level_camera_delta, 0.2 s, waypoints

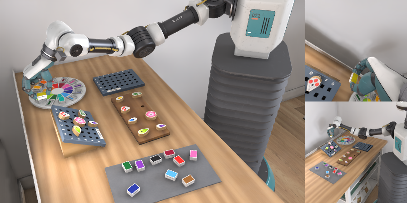R -385 571 836, 1 100 0, -92 1 -38, 28, tips 14 26 124, 24 68 125, 6 69 125, -10 42 57, -22 42 52. Base. Camera 703, 1 58 81, 100 -1 0

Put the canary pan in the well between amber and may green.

R501498501500500500485t500508498i500495499m500497499r500500500l501499501 B505475447
